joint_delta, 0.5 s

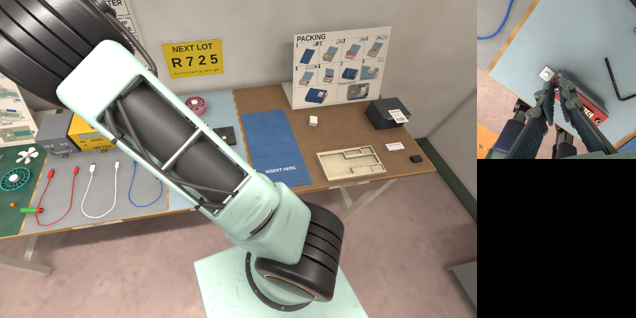R joints -47 46 -33 125 60 27 101, 398 118 54, 1 0 -100, 70 -71 0, 10. Torso joints 430. Base. Camera -14 111 754, 52 -19 -83, -35 -94 0

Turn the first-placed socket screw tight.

R600462621506351430078505 B500500500
